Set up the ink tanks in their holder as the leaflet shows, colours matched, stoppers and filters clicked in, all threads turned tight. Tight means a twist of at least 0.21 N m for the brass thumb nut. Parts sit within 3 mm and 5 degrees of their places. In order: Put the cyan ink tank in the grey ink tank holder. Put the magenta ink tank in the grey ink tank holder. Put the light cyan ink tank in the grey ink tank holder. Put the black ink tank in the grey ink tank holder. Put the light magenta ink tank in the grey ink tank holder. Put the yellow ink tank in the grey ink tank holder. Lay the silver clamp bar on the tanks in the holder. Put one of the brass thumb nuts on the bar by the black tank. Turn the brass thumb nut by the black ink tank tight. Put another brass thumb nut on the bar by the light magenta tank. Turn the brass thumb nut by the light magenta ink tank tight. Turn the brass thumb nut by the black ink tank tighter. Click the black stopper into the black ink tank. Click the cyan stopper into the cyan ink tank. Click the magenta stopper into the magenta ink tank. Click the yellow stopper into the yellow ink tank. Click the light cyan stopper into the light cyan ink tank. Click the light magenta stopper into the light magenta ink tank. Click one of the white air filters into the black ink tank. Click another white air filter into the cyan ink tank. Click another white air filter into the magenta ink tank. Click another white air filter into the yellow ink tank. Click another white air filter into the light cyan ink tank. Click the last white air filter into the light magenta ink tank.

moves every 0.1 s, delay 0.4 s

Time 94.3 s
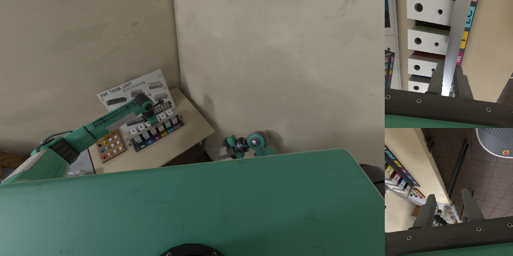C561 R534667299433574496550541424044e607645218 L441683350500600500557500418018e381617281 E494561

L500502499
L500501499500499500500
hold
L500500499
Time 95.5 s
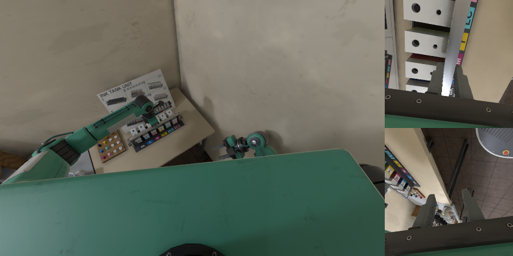C561 R534667299433574496550541424044e608645218 L441685350502600500557499418018e381618280 E494561

L500503499
L500503499
L501502499
L500502499
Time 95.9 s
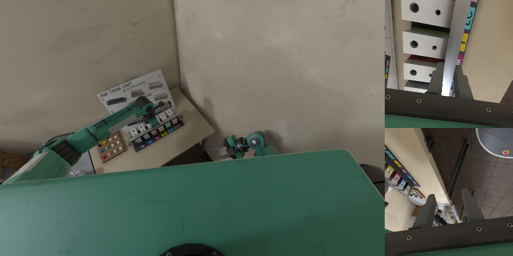C561 R534667299433574496550541424044e607645218 L441687350502600500557499418018e382619280 E494561

L500503499
L500502499
hold
L501499499500500500500
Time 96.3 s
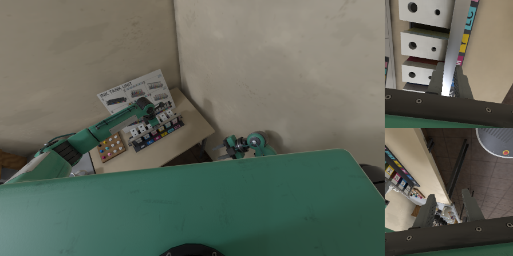C561 R534667299433574496550541424044e607645218 L442689350502600500557499418018e382619280 E494561

hold
L500499499
L500499499500500500511
hold
hold
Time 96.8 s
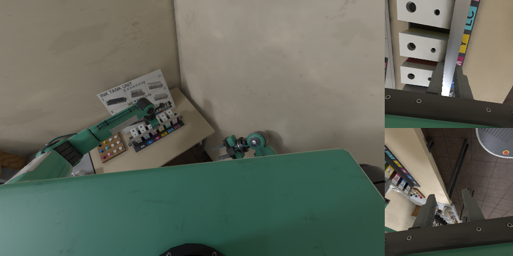C561 R534667299433574496550541424044e607645218 L442690350501600500557499418018e383620280 E494561

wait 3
L500494499
L499485499
L492480499500497500500
L480480498500494500500
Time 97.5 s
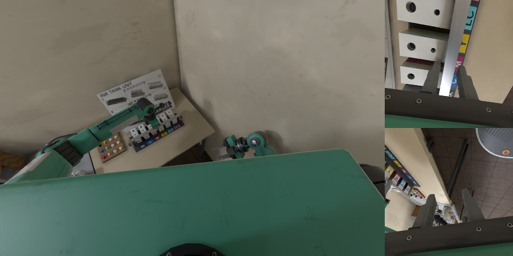C561 R534667299433574496550541424044e607645218 L442690350501600500557499418029e383620280 E494561

L465487498500491500510
L451498498500487500500
L443505498500484500500
L440507499500483500500e478489481
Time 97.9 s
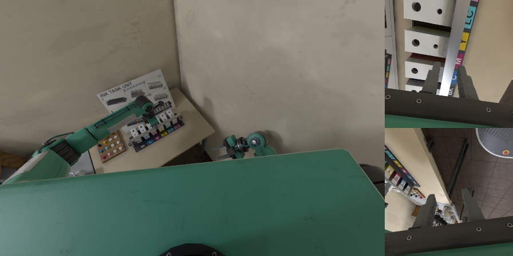C561 R534667299433574496550541424044e607645218 L439684350501600500560499420029e379617279 E494561

L439507499500483500500
L440507499500484500500
L440507498500484500500
L440507498500483500500
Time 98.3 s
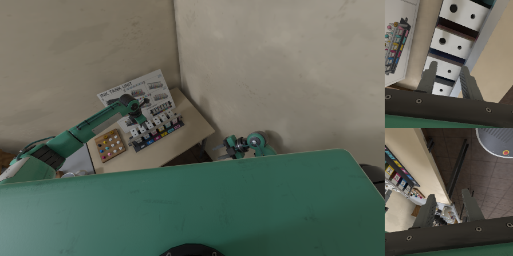C561 R534667299433574496550541424044e608645218 L417683349501600500575499434039e369613270 E494561

L440506498500483500500
L440506498500483500500
L446512498500485501500
L456520499500488501500
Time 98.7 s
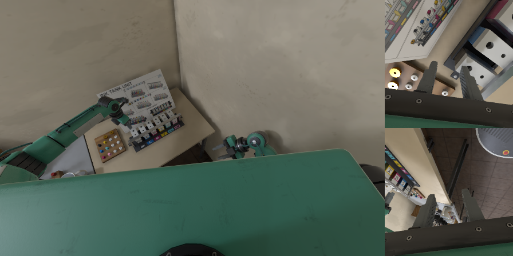C561 R534667299433574496550541424044e608645218 L390686349501600500589499455039e362609263 E494561

L471524499500492501500
L487523499500496501500
L498516500e506504507
L501506499
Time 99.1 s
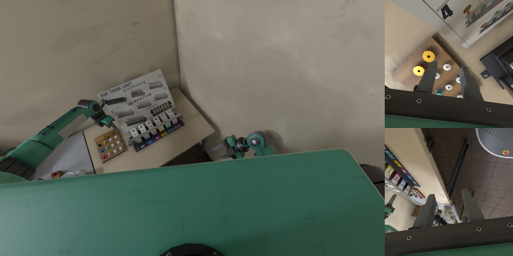C561 R534667299433574496550541424044e608645219 L365691348501600500597499477039e361608261 E494561

hold
hold
hold
L500506500
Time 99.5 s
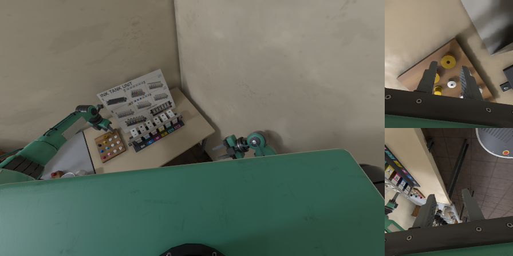C561 R534667299433574496550541424044e608645218 L359700348501600500599499483039e363610262 E494561

L500512501
L501514501
L501512500
L501507499
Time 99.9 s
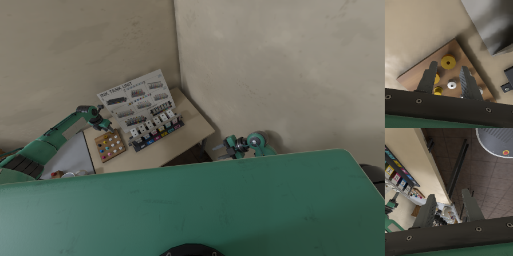C561 R534667299433574496550541424044e608645218 L359700348500600500599500483039e364611263 E494561

hold
hold
L501498499500500500462
hold
